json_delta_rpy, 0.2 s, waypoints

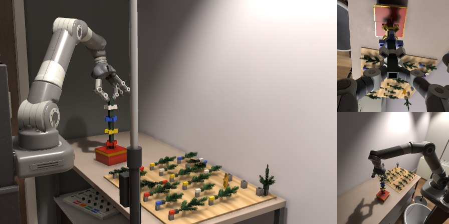R 489 423 1095, 14 -30 -94, 97 25 6, 14, tips 0 -20 175, 30 94 176, 0 17 177, -30 108 170. Base. Camera -204 -1408 1436, 48 85 -21, 87 -49 1

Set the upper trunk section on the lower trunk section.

{"arm": {"position": {"x": 1.4, "y": -0.2, "z": -0.2}, "rotation": {"roll": -0.6, "pitch": 0.1, "yaw": -0.4}, "grip": 0.00, "thumb": {"thumb_x": 0.0, "thumb_y": -1.0, "thumb_z": 0.0}, "index": {"index_x": 0.0, "index_y": 0.1, "index_z": -0.1}, "middle": {"middle_x": 0.0, "middle_y": 1.0, "middle_z": 0.0}, "ring": {"ring_x": 0.0, "ring_y": 1.3, "ring_z": -0.9}}, "base": {"forward": -0.1, "left": 0.0, "turn_left": 0.0}}
